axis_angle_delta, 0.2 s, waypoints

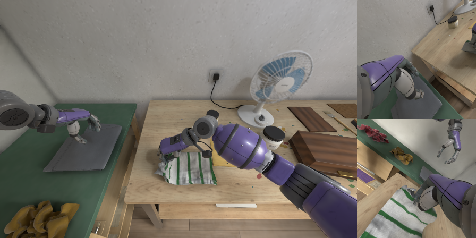R 382 44 228, -1 16 -99, -5 99 16, 0, tips 15 47 121, 18 58 125, 3 54 124, -12 52 122. L 419 324 345, 0 -1 -100, -96 29 0, 43, tips 15 -18 124, 21 -76 126, 4 -77 126, -13 -76 122. Base. Head 0 43. Camera 101 1 720, 73 0 -68, 0 -100 0

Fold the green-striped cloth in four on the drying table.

right position: 0.0 -2.9 1.0; rotation: 0.96 0.19 -0.19 2.6; thumb: 0.4 2.0 -1.0; index: 0.2 -1.9 -0.8; middle: 0.1 -0.6 -0.3; ring: 0.0 0.1 0.0
left position: 0.0 -0.1 0.0; rotation: 0.13 -0.18 0.97 0.2; gripper: 4.3; thumb: 0.0 0.0 0.0; index: 0.0 0.1 0.0; middle: 0.0 0.2 0.0; ring: 0.0 0.1 0.0
base: 0.0 0.0 0.0
head: 0.0 0.2
